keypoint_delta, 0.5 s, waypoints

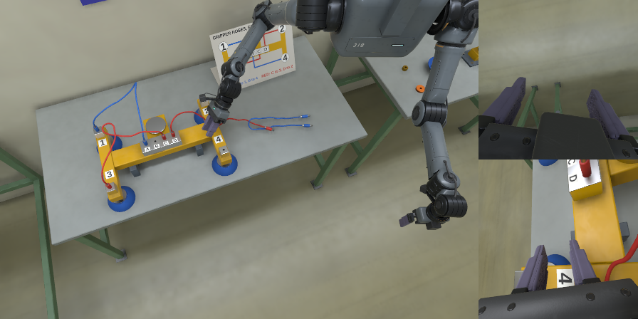R -120 1157 689, -47 73 -50, -43 30 85, 34. L 672 1156 298, 0 100 0, -100 0 -1, 94. Base. Camera 1335, 1 90 43, 100 -1 0

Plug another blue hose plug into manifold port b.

R618517500624539526620547521 L500500500 B500500500
